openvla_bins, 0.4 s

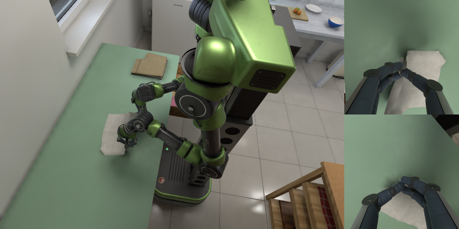R -187 -24 1178, -10 57 82, 59 70 -41, 0, tips 0 -3 141, 12 7 145, -12 6 144. L -230 150 1051, -15 57 81, -99 -9 -12, 0, tips 0 6 142, 12 -6 145, -12 -6 145. Base. Camera 1190, 9 -57 -82

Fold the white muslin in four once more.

135 136 139 128 128 128 0 128 128 128 128 128 128 128 128 128 135 136 139 128 134 125 0 128 128 128 128 128 128 128 128 128 128 128 128
